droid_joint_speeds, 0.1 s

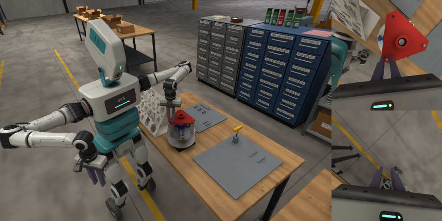R joints 129 66 -121 113 -75 89 -77, 399 -328 1028, 0 0 -100, -86 -50 0, 30. L joints 114 66 -99 136 -74 92 -166, 306 241 1023, -1 0 -100, 83 56 -1, 19. Torso joints 385. Base. Camera 1042 -475 1789, -61 56 -56, 70 72 -5

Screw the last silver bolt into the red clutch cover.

[0.00, 0.01, 0.00, 0.01, 0.00, 0.00, 0.00, 0.77, 0.16, -0.03, 0.14, -0.08, 0.25, 0.16, -0.01, 0.86, 0.000, 0.000, 0.000, 0.00]
